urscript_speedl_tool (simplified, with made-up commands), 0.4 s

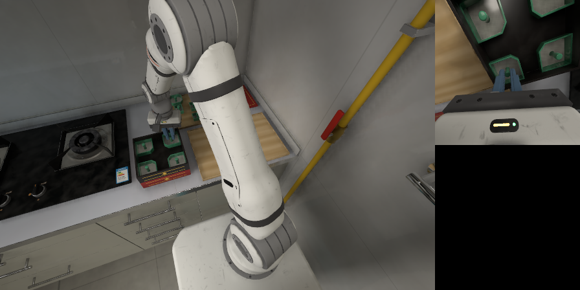R -189 601 494, 0 100 0, -100 0 -6, 11. Base. Camera 688, 0 80 60, 100 0 0

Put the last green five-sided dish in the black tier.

speedl(in_tool([0.000, 0.000, 0.012, 0.00, 0.00, 0.00]), a=5)
rq_move(240)
set_base([0.000, 0.000, 0.000])
